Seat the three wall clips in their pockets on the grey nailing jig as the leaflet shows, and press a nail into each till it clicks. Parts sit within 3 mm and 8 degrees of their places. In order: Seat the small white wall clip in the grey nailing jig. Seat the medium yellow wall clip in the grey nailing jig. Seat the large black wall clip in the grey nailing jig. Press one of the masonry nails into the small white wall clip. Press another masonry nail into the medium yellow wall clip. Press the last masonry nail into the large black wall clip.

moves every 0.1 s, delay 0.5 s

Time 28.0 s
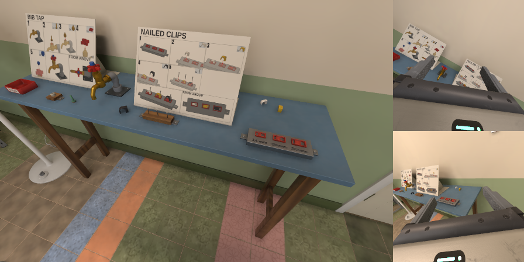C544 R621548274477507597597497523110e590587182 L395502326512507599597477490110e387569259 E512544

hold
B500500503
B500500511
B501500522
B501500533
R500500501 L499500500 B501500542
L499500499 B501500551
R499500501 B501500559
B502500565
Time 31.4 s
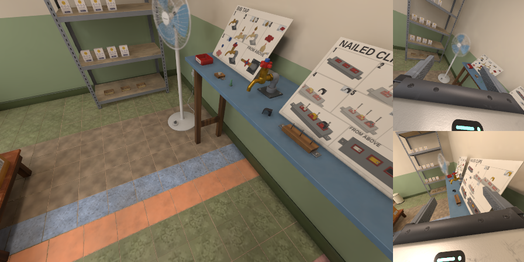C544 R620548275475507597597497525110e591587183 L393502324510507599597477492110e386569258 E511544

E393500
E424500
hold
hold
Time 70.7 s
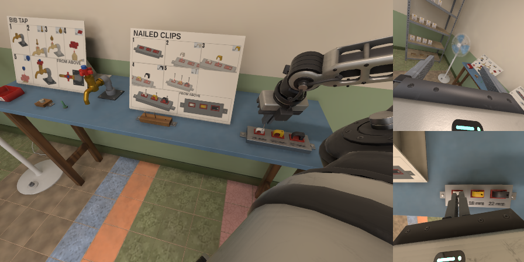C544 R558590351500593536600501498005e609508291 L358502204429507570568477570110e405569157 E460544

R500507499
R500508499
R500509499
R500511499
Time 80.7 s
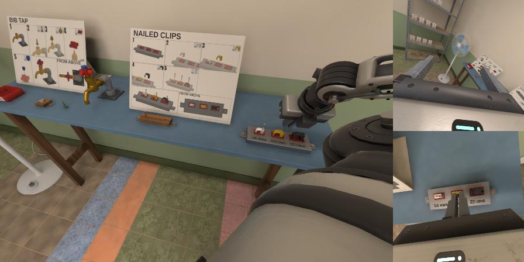C544 R573589346507589545599501484005e612504275 L358502204429507571568477570110e405569157 E460544

R500505500
R500506500500500500500
R500507500
R500506500
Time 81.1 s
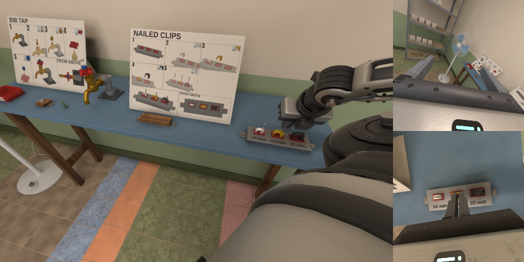C544 R573591346507589545599501484005e612505277 L358502204429507571568477570110e405569157 E460544

R500506500
R500508500
R500510499
R500511499
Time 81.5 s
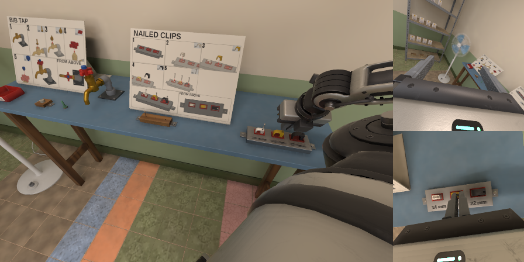C544 R573593346507589546599500484005e612506278 L358502204429507571568477570110e405569157 E460544

R499510499
R500509499
R500509499
hold
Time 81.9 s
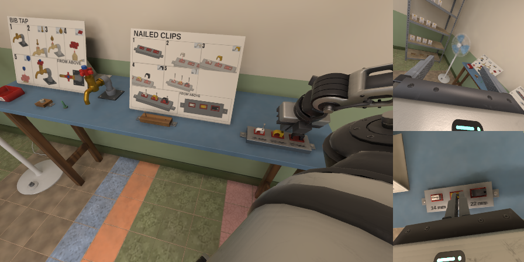C544 R573594347507588546599500484005e612507278 L358502204429507571568477570110e405569157 E460544

hold
R500504499
R500502499498500501512
R500501499
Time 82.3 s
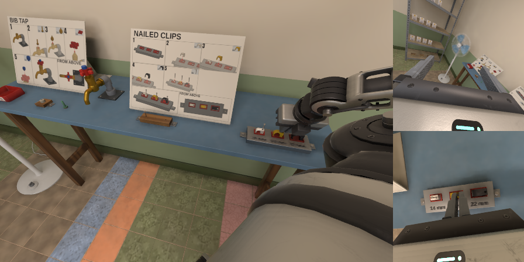C544 R573595347507588547599501484005e612508279 L358502204429507571568477570110e405569157 E460544

hold
R500499500
hold
hold
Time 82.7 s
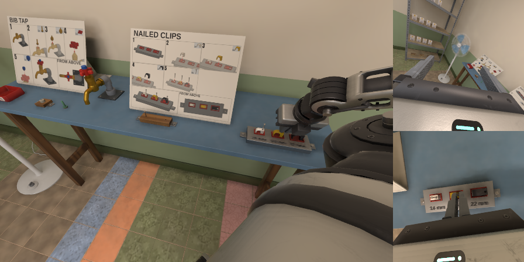C544 R573595346507588546599501484005e612508279 L358502204429507570568477570110e405569157 E460544

hold
R500492500
R499484500
R493482501500499500500
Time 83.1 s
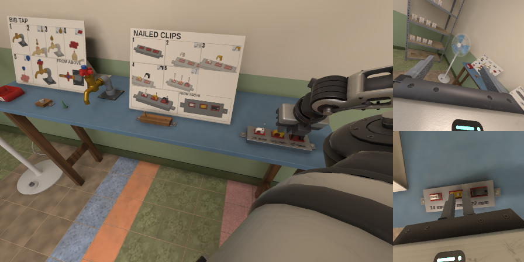C544 R572595346506589545599501484017e612507279 L358502204429507570568477570110e405569157 E460544

R484485504500497500503
R472490507500496500500
R461494509499495500500
R454497510499494500500
R450499511500493500500
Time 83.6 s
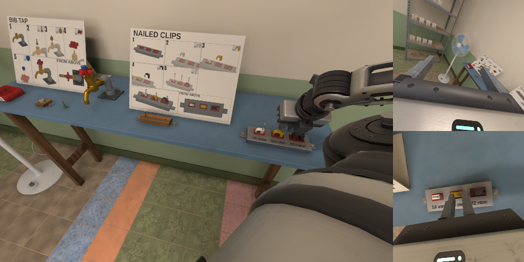C544 R572592346506589545599501484017e612506277 L358502204429507570568477570110e405569157 E460544

R449500512500493500500
R449501512499493500500
R448501511499492500500
R448501511500492500500
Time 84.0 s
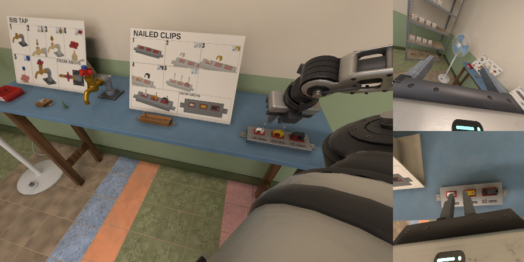C544 R560587349504589545599501490020e611508284 L358502204429507570568477570110e405569157 E460544

R449501511500492500500
R449502511500491500500
R448502512500491500500e458528530
R448501511500492500500e457523526
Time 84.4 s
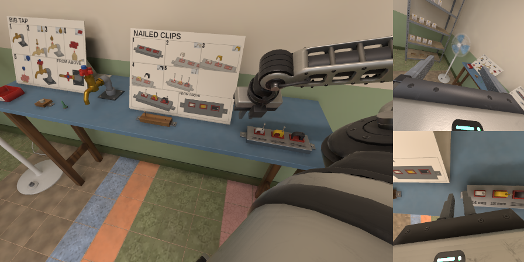C544 R538587354499590544600501501020e605521305 L358502204429507570568477570110e405569157 E460544

R449500511500492500500e455519522
R449501511499492500500
R449501511500492500500
R449502510500492500500
